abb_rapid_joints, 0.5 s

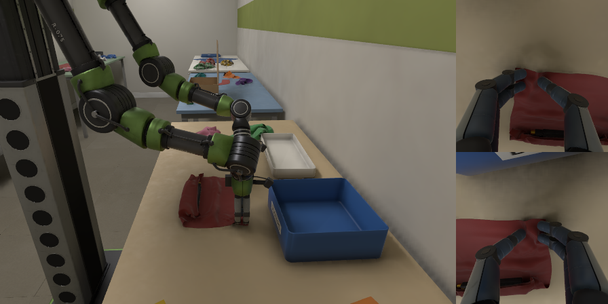R joints 14 14 66 39 -88 75, 530 -257 17, 0 0 -100, -6 -100 0, 18, tips 0 -18 146, 12 17 146, -12 16 146. L joints -21 24 51 41 -65 96, 554 -32 17, 0 0 -100, 0 -100 0, 18, tips 0 18 145, 12 -17 146, -12 -17 146. Torso joints 733. Base. Camera 455 -946 524, 5 91 -40, 100 -5 0
T_ROB_R: MoveAbsJ [13.5,13.8,65.7,39.3,-88.1,75.4], vmax, fine, tool0;
T_ROB_R: g_MoveTo 18.0;
T_ROB_R: Set_thumb [0.0,-18.4,145.5];
T_ROB_R: Set_index [11.5,16.9,146.3];
T_ROB_R: Set_middle [-11.5,16.5,146.2];
T_ROB_L: MoveAbsJ [-21.1,23.7,51.1,41.4,-64.8,96.1], vmax, fine, tool0;
T_ROB_L: g_MoveTo 17.5;
T_ROB_L: Set_thumb [0.0,17.5,144.9];
T_ROB_L: Set_index [11.5,-17.0,146.2];
T_ROB_L: Set_middle [-11.5,-17.2,146.2];
Set_torso [733.1];
Set_base [0.0,0.0,0.0];

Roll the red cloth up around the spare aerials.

T_ROB_R: MoveAbsJ [12.6,13.7,65.5,39.4,-87.3,76.0], vmax, fine, tool0;
T_ROB_R: g_MoveTo 3.0;
T_ROB_R: Set_thumb [0.0,-9.8,145.6];
T_ROB_R: Set_index [11.5,9.5,146.3];
T_ROB_R: Set_middle [-11.5,9.2,146.2];
T_ROB_L: MoveAbsJ [-21.9,24.4,49.5,41.5,-63.7,96.2], vmax, fine, tool0;
T_ROB_L: g_MoveTo 4.6;
T_ROB_L: Set_thumb [0.0,10.9,145.4];
T_ROB_L: Set_index [11.5,-9.5,146.6];
T_ROB_L: Set_middle [-11.5,-9.7,146.7];
Set_base [0.0,0.1,0.0];
